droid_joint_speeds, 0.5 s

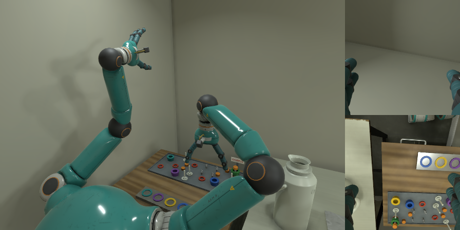R joints 41 134 33 106 -38 104 139, 361 -273 311, 3 2 -100, 5 100 3, 126, tips 0 -75 146, 12 74 147, -12 74 147. L joints 164 5 1 74 156 109 -162, 462 9 730, 100 2 8, 8 -12 -99, 126, tips 0 75 145, 12 -74 147, -12 -74 147. Torso joints 248. Base. Camera -339 -443 756, 87 37 -33, 38 -92 -5

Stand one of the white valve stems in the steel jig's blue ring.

[0.56, -0.22, -0.56, 0.14, -0.09, 0.00, 0.01, 0.00, 0.000, 0.000, 0.000, 0.000, 0.000, 0.000, 0.000, 0.000, 0.000, 0.00, 0.00, 0.00, 0.00, 0.00, 0.00, 0.00, 0.00, 0.000, 0.000, 0.000, 0.000, 0.000, 0.000, 0.000, 0.000, 0.000, -0.001, 0.000, 0.000, 0.000]
